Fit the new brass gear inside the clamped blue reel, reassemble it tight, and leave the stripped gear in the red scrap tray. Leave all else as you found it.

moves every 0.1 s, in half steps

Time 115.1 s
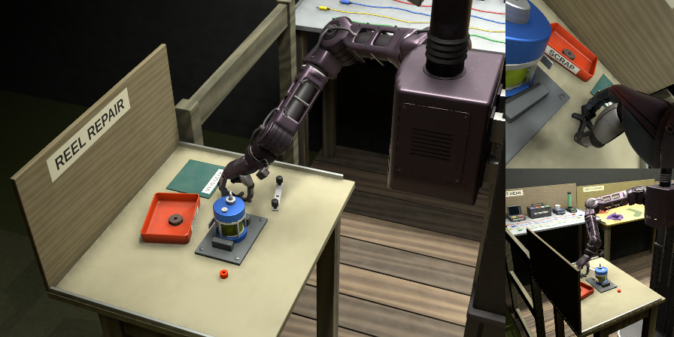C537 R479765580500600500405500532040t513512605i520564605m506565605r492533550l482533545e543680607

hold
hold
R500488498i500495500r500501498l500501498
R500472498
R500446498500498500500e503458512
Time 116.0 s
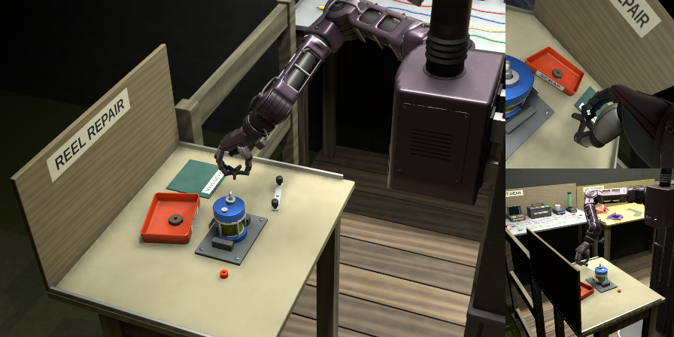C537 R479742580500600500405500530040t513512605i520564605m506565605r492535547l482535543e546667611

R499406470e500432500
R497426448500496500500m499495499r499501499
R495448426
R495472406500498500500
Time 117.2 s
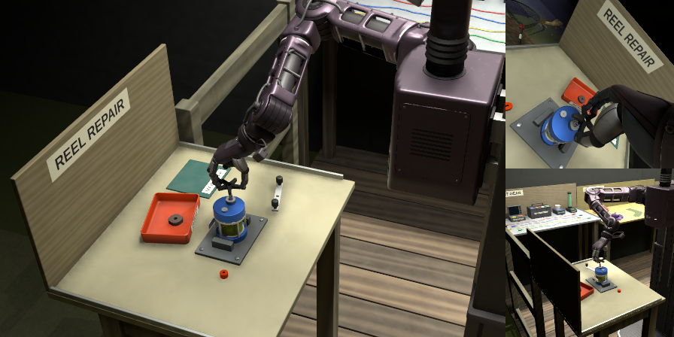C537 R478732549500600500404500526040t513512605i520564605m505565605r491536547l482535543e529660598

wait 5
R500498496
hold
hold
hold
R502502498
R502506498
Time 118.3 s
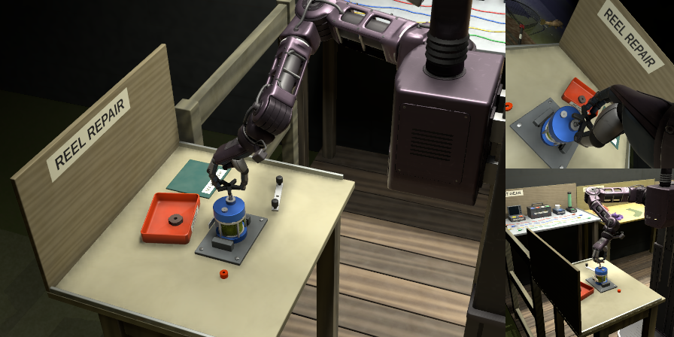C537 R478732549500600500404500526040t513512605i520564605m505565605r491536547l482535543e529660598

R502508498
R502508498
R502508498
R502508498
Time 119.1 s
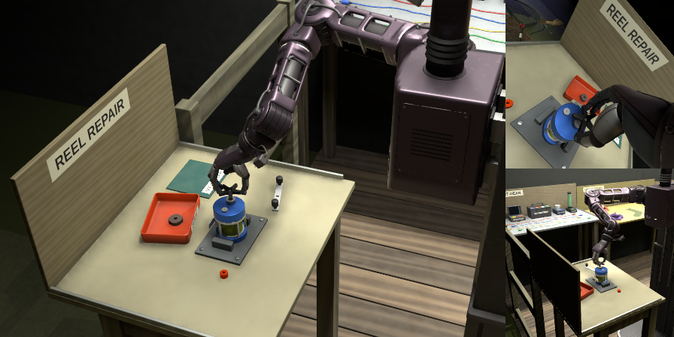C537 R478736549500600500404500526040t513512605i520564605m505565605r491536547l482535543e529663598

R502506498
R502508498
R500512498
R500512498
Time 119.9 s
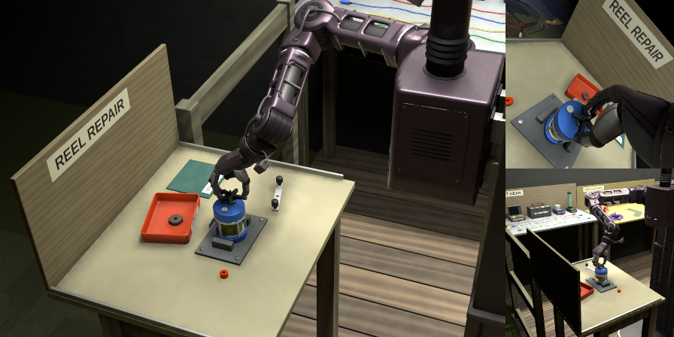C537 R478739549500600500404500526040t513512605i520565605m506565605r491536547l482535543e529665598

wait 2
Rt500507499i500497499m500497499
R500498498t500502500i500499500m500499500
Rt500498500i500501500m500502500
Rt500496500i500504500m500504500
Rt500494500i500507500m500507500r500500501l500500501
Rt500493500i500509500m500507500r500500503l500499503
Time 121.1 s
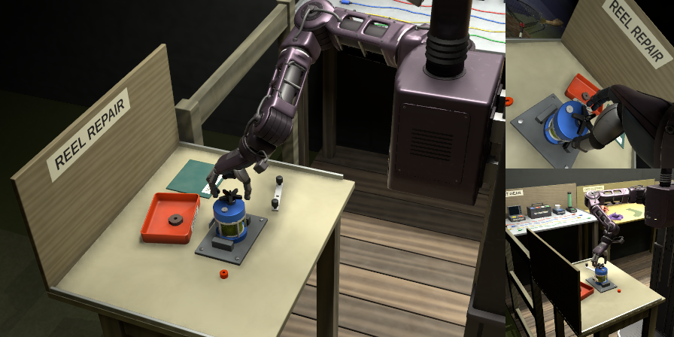C537 R478739549500600500404500526056t513505605i520574605m506574605r491534552l481533547e529665598

R502500504r500500502
R505500512l501500501e507490507
R504500518r500500502l501500501e511494511
R496502522l500500501e511494511
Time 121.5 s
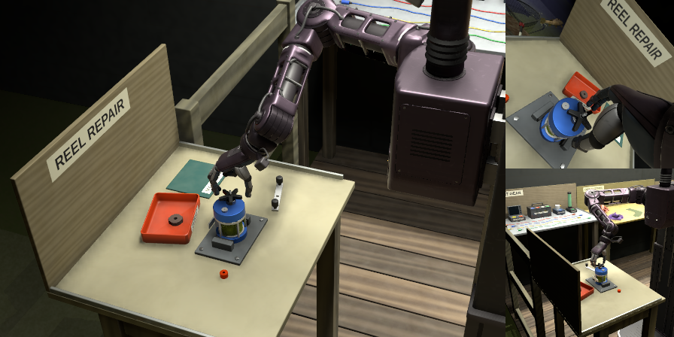C537 R478739552500600500404500526056t513505605i520574605m506574605r492534554l482533548e530664599

R490502519l500500501
R483502508r500500501l500500502
R484502496
R487500487
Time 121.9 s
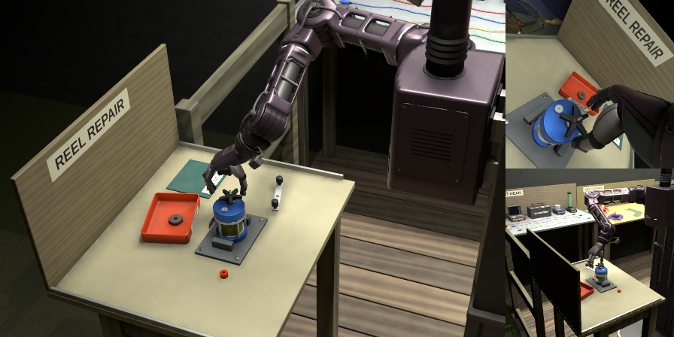C537 R475740554500600500403500526056t513505605i520574605m506574605r492534555l482533550e530664599

R492498483
R498498476
R495500472
R487500467
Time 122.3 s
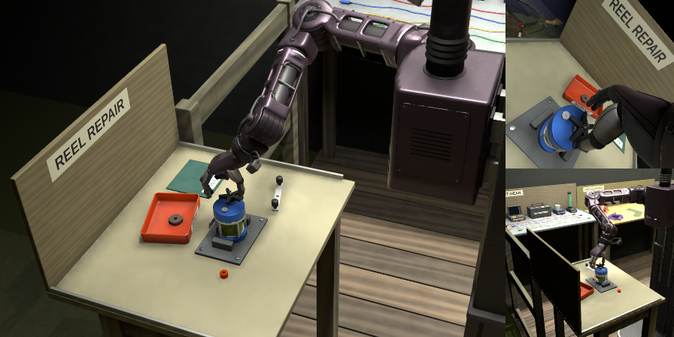C537 R474740550500600500403500526056t511505605i520574605m506574605r492534555l482533550e528665597

R475500470
R466500479t502500500
R461500494
R465500511t503502500e493492493
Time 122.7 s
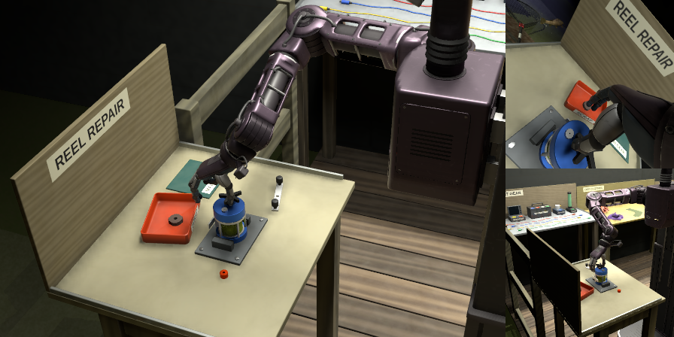C537 R467740547500600500403500526059t512503604i520574605m506574605r492534555l482533550e524666592

R472498525
R483498534t501504500
R498498538
R515500535t498504500
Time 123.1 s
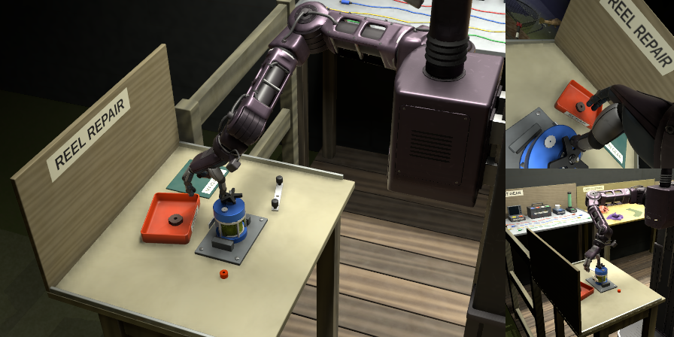C537 R464740552500600500404500526056t516505604i520574605m506574605r492534555l482533550e525665594

R529500527t496503500
R537500513
R542500498t496498500
R539500482t497496500
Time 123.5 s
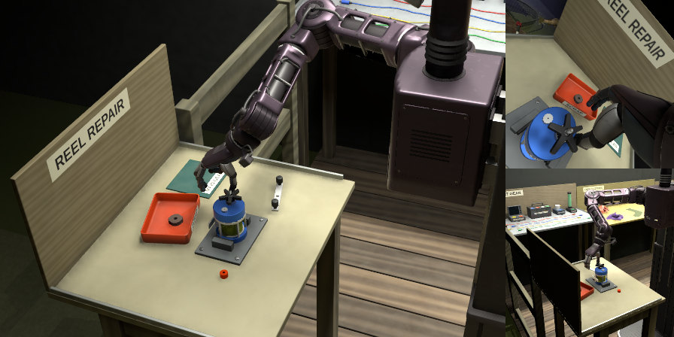C537 R470740556500600500404500526051t513510604i520574605m506574605r492534555l482533550e530665599

R529500469t498495500
R514500458t500495500e482500482
R500500456t501496500
R484500461t502496500
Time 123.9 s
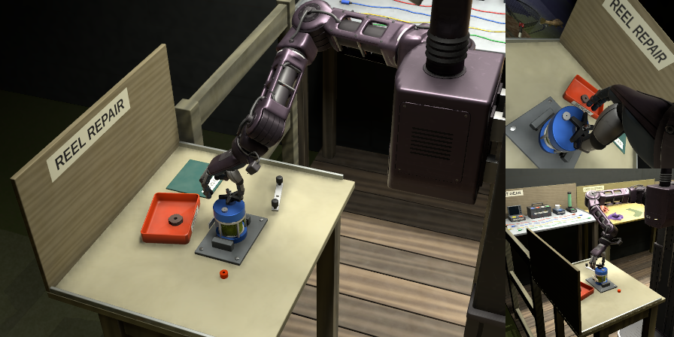C537 R474740549500600500403500526057t510505604i520574605m506574605r492534555l482533550e528665596

R473500470
R462498485t504499500
R460498500
R465498515t504503500
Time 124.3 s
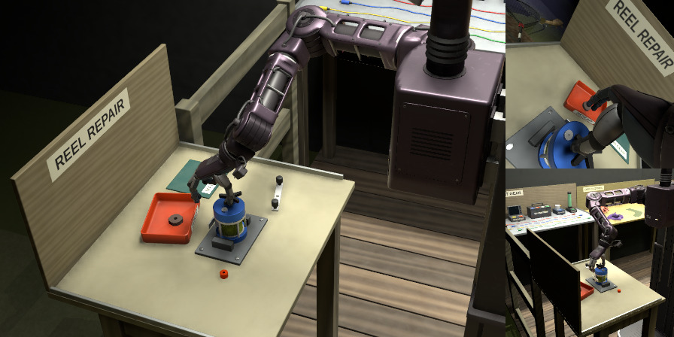C537 R467740547500600500403500526061t513500604i520574605m506574605r492534555l482533550e524666592

R474498527
R489498535t501505500e511492515
R504500538t499505500e518488522
R519500534t498505500
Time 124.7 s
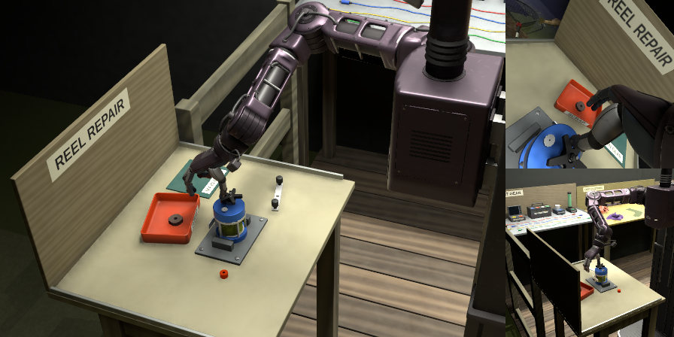C537 R465740554500600500404500526055t517506604i520574605m506574605r492534555l482533550e526665594

R532500525t495503500
R541500510t495500500
R541500492t495498500
R534500477t497496500
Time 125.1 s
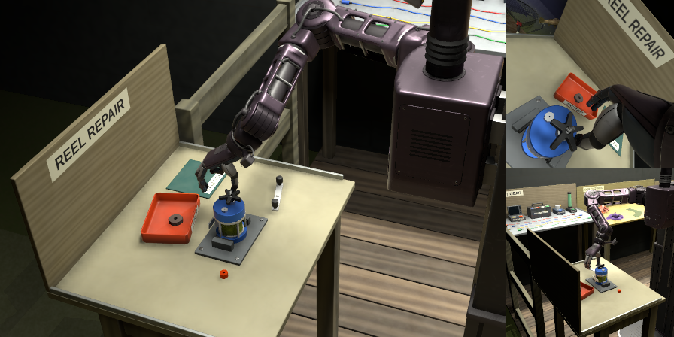C537 R472740556500600500404500526052t511509604i520574605m506574605r492534555l482533550e530665599

R525500466
R510500459t500495500
R496500458t502495500
R480498462e473500470
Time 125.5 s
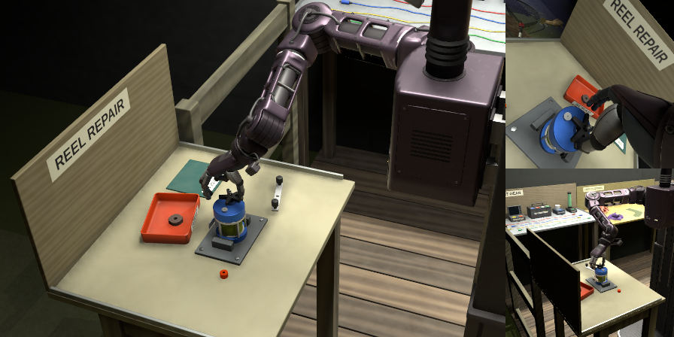C537 R473740549500600500403500526057t509504604i520574605m506574605r492534555l482533550e528666596

R469498473t504498501e475494472
R461500490
R462500506t504502501
R468498521
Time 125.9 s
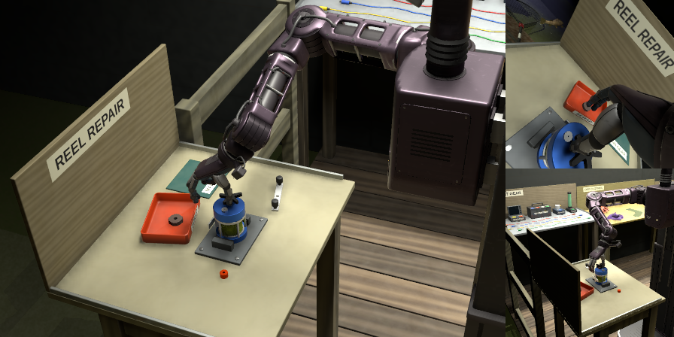C537 R466740547500600500403500526061t513500605i520574605m506574605r492534555l482533550e524666592

R479500530t502505500
R493500537t500506500
R510500537t499506500
R523498532t497504500
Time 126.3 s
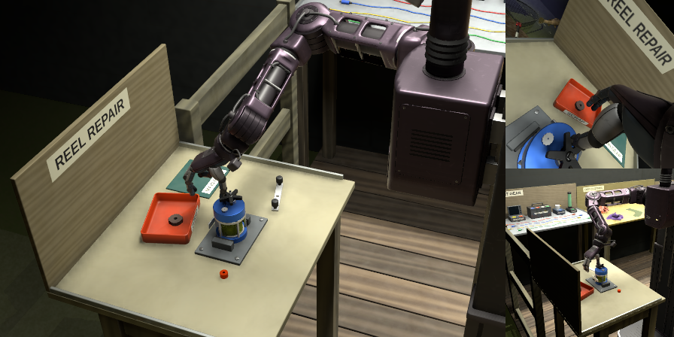C537 R465740555500600500404500526054t517507605i520574605m506574605r492534555l482533550e526666595

R534500519t496502500
R540500502t495500500
R539500490t496498499e511498511
R532500481t497496499e502498502
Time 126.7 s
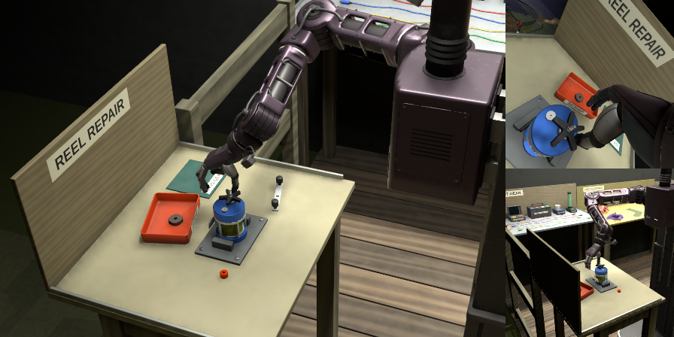C537 R472740556500600500404500526051t511510604i520574605m506574605r492534555l482533550e530666599

R520498478t499495499
Rt500495500
Rt501495500
Rt502496500
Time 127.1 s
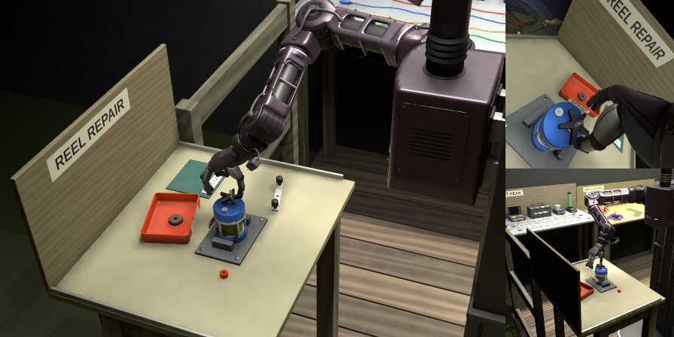C537 R474740554500600500404500526055t510506604i520574605m506574605r492534555l482533550e530665599

Rt503497500
hold
Rt503498501
hold
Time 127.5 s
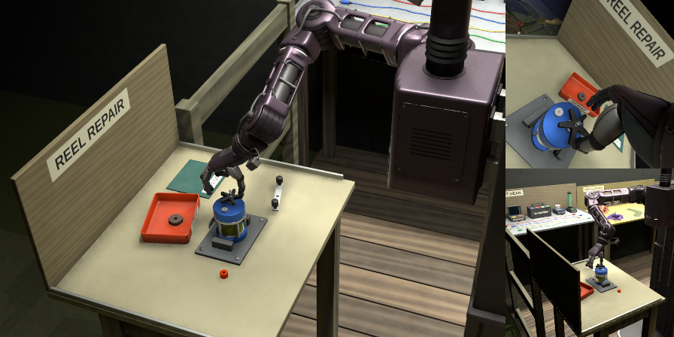C537 R474740554500600500403500526058t512504604i520574605m506574605r492534555l482533550e530665599

hold
R502500496
R501500492t502500500
R503500488
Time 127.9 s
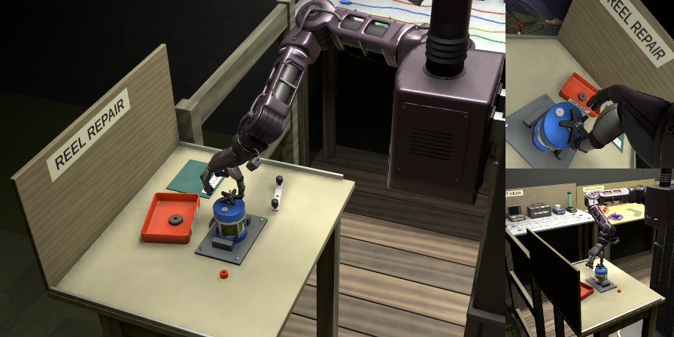C537 R474740553500600500403500526058t512503605i520574605m506574605r492534555l482533550e530665598

R502498484
R500498484t502501500
R498500482
R498500482t504500500
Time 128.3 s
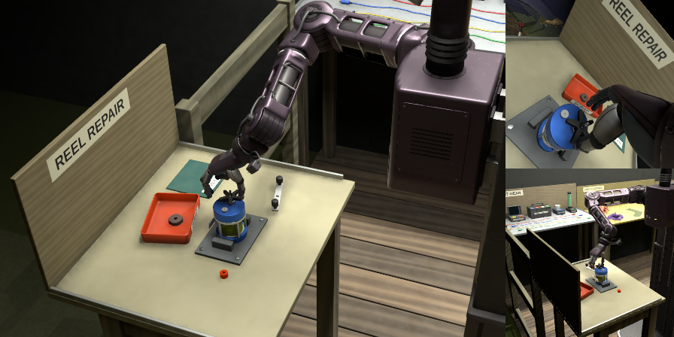C537 R474740551500600500403500526056t509505605i520574605m506574605r492534555l482533550e529666597

R496498482
R494498482500500500500t507500500
R492498483t508500500
R492498483t509501500
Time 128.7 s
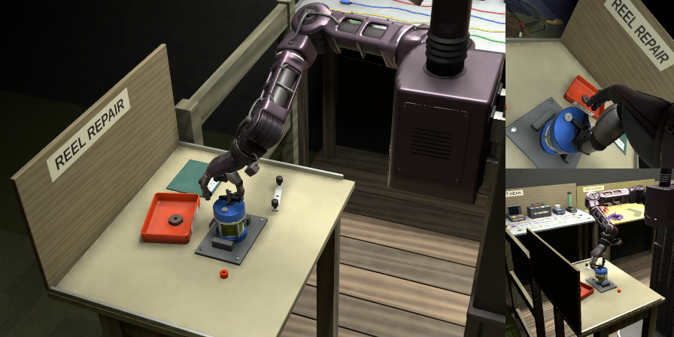C537 R473740549500600500403500526058t508503604i520574605m506574605r492534555l482533550e527666596

R495498484t510502500
Rt512503500
Rt513504500
R497498494
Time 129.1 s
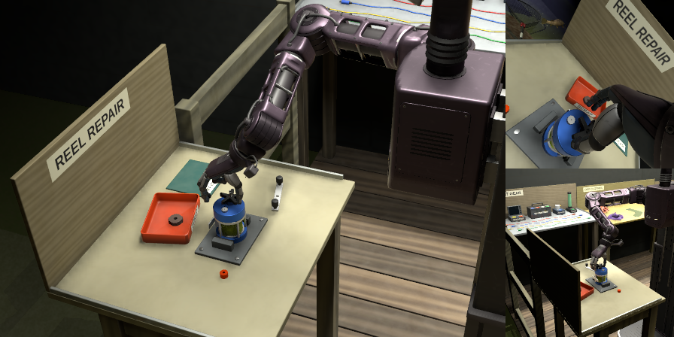C537 R473740548500600500403500526058t513503604i520574605m506574605r492534555l482533550e526667595

hold
Rt506504501
R500496496
R504494498
